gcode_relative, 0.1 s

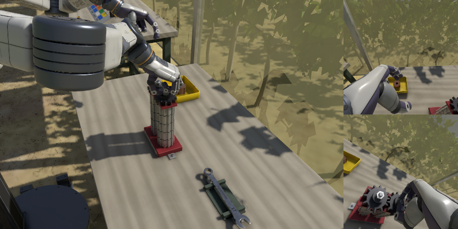R 541 -231 217, 0 0 -100, 97 -25 0, 6, tips 17 31 106, 18 61 108, 7 43 74, -10 40 66, -21 39 59. L 576 40 292, 15 -55 -82, -96 -26 0, 69, tips 15 -5 124, 24 -89 126, 6 -89 125, -10 -40 66, -21 -39 59. Base. Camera 274 -877 677, 32 73 -61, 92 -40 1

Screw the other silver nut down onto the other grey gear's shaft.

T1 G91 G1 X-0.7 Y0.6 Z-0.4 A0.1 B0.5 C-7.1 S0.0
T1 M100 (little) 1.0 0.0 -1.3
T2 G91 G1 X0.0 Y0.0 Z0.0 A0.0 B0.0 C0.0 S68.4
